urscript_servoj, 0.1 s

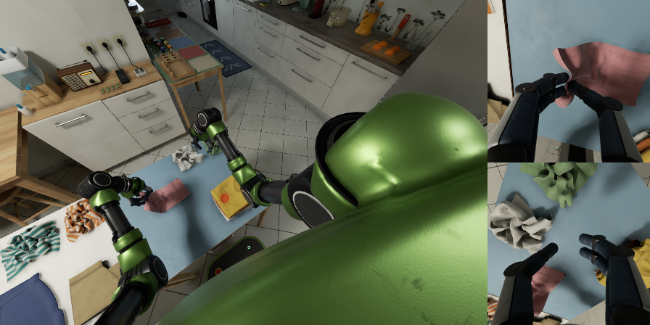R joints -1 21 97 25 -86 144, 627 -167 966, 0 -1 -100, -74 -67 0, 32, tips 0 -25 146, 12 24 147, -12 24 147. L joints 2 16 96 34 -105 107, 565 193 916, -1 12 -99, 15 -98 -12, 0, tips 0 7 142, 12 -8 145, -12 -9 145. Torso joints 658. Base. Camera 91 -39 1649, 43 -31 -85, -58 -82 0
servoj([-0.0154, 0.3705, 1.6895, 0.4347, -1.5027, 2.5135]) # right
rq_move(191) # right
set_thumb([0.000, -0.025, 0.146]) # right
set_index([0.012, 0.024, 0.147]) # right
set_middle([-0.012, 0.024, 0.147]) # right
servoj([0.0302, 0.2878, 1.6763, 0.5924, -1.8250, 1.8761]) # left
rq_move(255) # left
set_thumb([0.000, 0.007, 0.142]) # left
set_index([0.012, -0.008, 0.145]) # left
set_middle([-0.012, -0.009, 0.145]) # left
set_torso([0.658])
set_base([0.000, 0.000, 0.0000])

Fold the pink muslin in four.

set_middle([-0.012, 0.023, 0.146]) # right
servoj([-0.0446, 0.3023, 1.6817, 0.5155, -1.8300, 1.9209]) # left
rq_move(254) # left
set_thumb([0.000, 0.002, 0.140]) # left
set_index([0.012, -0.001, 0.142]) # left
set_middle([-0.012, -0.004, 0.143]) # left
set_base([0.000, 0.000, 0.0001])
